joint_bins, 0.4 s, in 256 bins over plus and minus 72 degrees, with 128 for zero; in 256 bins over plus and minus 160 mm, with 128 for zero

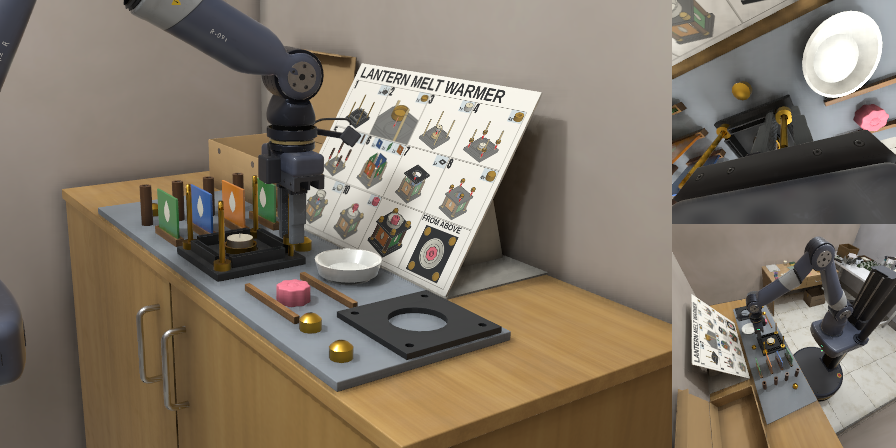R joints 10 41 80 0 60 -5, 540 -84 60, -1 0 -100, -9 -100 0, 23. Torso joints 530. Base. Camera -37 -1075 414, 53 80 -29, 84 -55 1

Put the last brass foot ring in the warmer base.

128 129 128 128 127 128 80 128 128 128 128
